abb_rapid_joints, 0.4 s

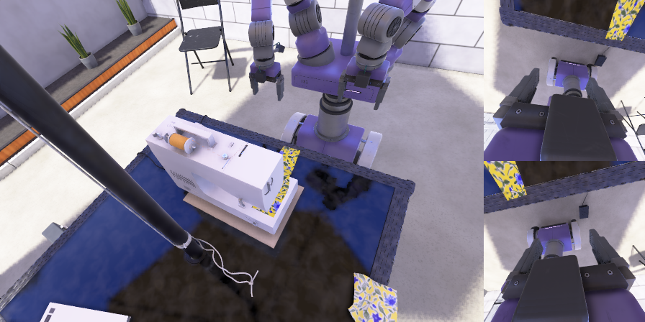R joints -12 18 -6 117 -24 51 23, 395 -168 889, 0 0 -100, 0 -100 0, 94. L joints -12 15 1 109 -22 63 25, 403 148 952, 0 0 -100, 0 -100 0, 94. Torso joints 111. Camera 1037 217 1477, -44 -42 -79, -51 85 -17
T_ROB_R: MoveAbsJ [-12.1,17.6,-5.5,116.9,-23.9,50.6,22.9], vmax, fine, tool0;
T_ROB_R: g_MoveTo 94.0;
T_ROB_L: MoveAbsJ [-12.2,14.9,1.3,109.2,-22.4,62.7,25.0], vmax, fine, tool0;
T_ROB_L: g_MoveTo 94.0;
Set_torso [111.0];

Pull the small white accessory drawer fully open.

T_ROB_R: MoveAbsJ [-12.4,17.1,-5.6,116.5,-23.6,51.4,22.7], vmax, fine, tool0;
T_ROB_L: MoveAbsJ [-12.2,14.6,1.4,108.7,-22.3,63.4,24.9], vmax, fine, tool0;
Set_torso [68.0];
